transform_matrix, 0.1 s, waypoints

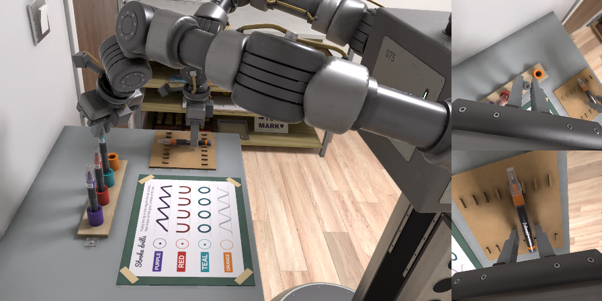R 502 -249 908, 0 0 -100, -7 -100 0, 30. L 713 -81 1041, 33 -38 -86, -75 -66 0, 14. Base. Camera 573 623 1481, -15 -81 -57, -99 12 9
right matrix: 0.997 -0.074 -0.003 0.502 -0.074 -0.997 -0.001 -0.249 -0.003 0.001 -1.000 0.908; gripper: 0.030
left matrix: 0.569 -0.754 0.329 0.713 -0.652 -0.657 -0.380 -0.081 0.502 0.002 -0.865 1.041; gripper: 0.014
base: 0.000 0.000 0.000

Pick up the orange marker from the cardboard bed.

right matrix: 0.998 -0.068 -0.002 0.502 -0.068 -0.998 0.002 -0.249 -0.002 -0.002 -1.000 0.902
left matrix: 0.566 -0.754 0.333 0.712 -0.654 -0.657 -0.375 -0.081 0.502 -0.006 -0.865 1.031; gripper: 0.000
base: 0.000 0.000 -0.001
